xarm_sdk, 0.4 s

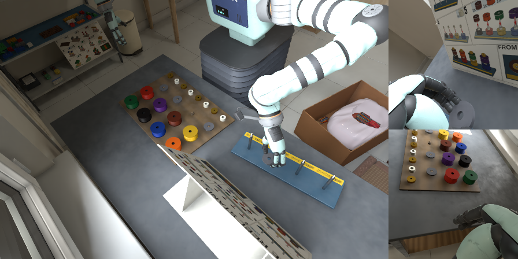R 423 -366 901, -45 -3 -89, 64 69 -34, 81, tips 13 -10 103, 18 89 104, 3 90 105. L 487 480 859, 0 -1 -100, -37 -93 1, 31, tips 13 -18 104, 21 -62 105, 5 -61 105. Base. Camera 873 617 1500, -38 -47 -80, -72 70 -7
right.set_servo_cartesian([423.2, -366.3, 900.9, -159.0, -17.0, 130.8])
right.set_gripper_position(850)
right.move_thumb(12.6, -10.4, 103.3)
right.move_index(17.8, 89.0, 104.3)
right.move_middle(3.4, 89.7, 105.3)
left.set_servo_cartesian([487.0, 479.6, 859.2, 179.7, -0.1, -21.4])
left.set_gripper_position(325)
left.move_thumb(13.0, -18.5, 104.1)
left.move_index(20.6, -62.3, 105.3)
left.move_middle(5.1, -61.4, 104.9)
base.move(0.0, 0.0, 0.0)

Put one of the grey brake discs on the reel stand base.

right.move_thumb(12.6, -10.3, 103.3)
right.move_middle(3.4, 89.6, 105.3)
left.set_servo_cartesian([428.1, 543.9, 869.6, 179.9, 0.1, -21.3])
left.set_gripper_position(167)
left.move_thumb(14.6, -31.6, 101.1)
left.move_index(19.4, -53.7, 103.6)
left.move_middle(5.1, -56.4, 103.7)
